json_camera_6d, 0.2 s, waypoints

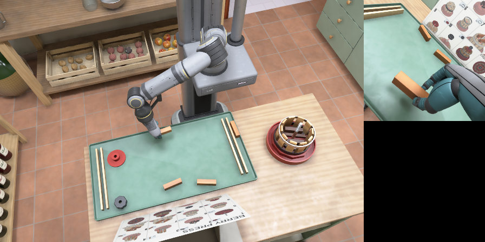R -98 49 1188, 9 22 97, 37 90 -24, 6, tips 13 27 104, 13 52 105, 5 38 53. Base. Camera 1128, -5 -52 -85
{"arm": {"position": [-0.098, 0.049, 1.188], "rotation": [0.925, -0.380, 0.007, 0.370, 0.897, -0.240], "gripper": 0.006, "thumb": [0.013, 0.027, 0.104], "index": [0.013, 0.052, 0.105], "middle": [0.005, 0.038, 0.053]}, "base": [0.000, 0.000, 0.000]}

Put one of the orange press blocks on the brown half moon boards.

{"arm": {"position": [-0.031, 0.044, 1.172], "rotation": [0.867, -0.494, 0.065, 0.495, 0.839, -0.226], "gripper": 0.000, "thumb": [0.014, 0.040, 0.100], "index": [0.015, 0.039, 0.101], "middle": [0.005, 0.038, 0.053]}, "base": [0.000, 0.000, 0.000]}
